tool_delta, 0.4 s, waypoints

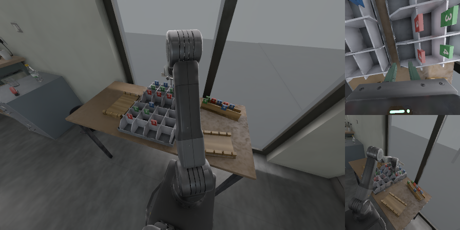R 46 544 703, 0 100 0, 41 0 91, 31. Base. Head 19 46. Camera 691, 0 72 69, 100 0 0

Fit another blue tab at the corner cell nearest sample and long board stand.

R379586510500500505500 E500500
